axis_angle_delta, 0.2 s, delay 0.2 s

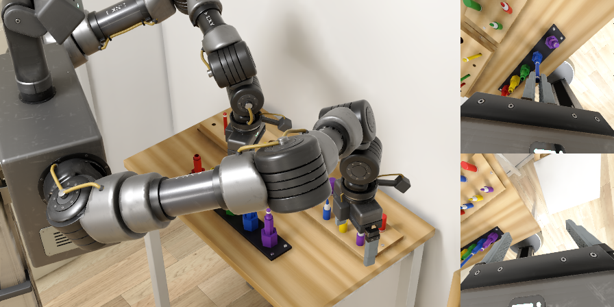R 563 -320 213, 0 0 -100, 0 -100 0, 110. L 459 -12 188, 0 0 -100, -68 -73 0, 9. Base. Camera 7 -1245 1316, 24 73 -64, 93 -35 -5

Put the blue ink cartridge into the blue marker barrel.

right position: 0.0 0.0 0.0
left position: 0.0 0.0 -5.4; gripper: 0.6
base: 0.0 0.0 0.0
